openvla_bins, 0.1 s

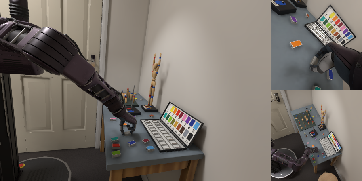R -41 198 600, -12 97 23, 93 3 37, 17, tips 13 19 104, 13 60 105, 5 37 63, -8 34 56, -18 33 50. Base. Camera 345, 12 -97 -22

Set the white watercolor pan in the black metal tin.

128 125 127 128 128 128 38 128 128 128 128 128 128 128 128 128 128 128 128 128 128 128 128 128 128
